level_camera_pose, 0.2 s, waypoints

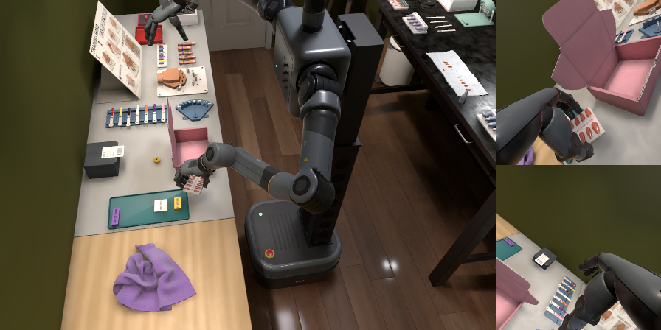R -268 787 1244, 0 100 0, -99 0 -17, 96, tips 17 -13 122, 29 106 123, 6 107 125, -18 107 121. L -175 1126 892, -1 100 0, 95 1 -31, 55, tips 17 -10 124, 27 -82 124, 6 -82 124, -16 -82 121. Base. Camera 1218, 1 76 65, 100 -1 0
R433697561500600500401500483096t500500500i500500500m500500500r500500500 L456781473499600500595501469055t500500500i500500500m500500500r500500500 B500500500

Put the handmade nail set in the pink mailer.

L461779480500600500589500455041t501486499i499508499m500505499r500502500
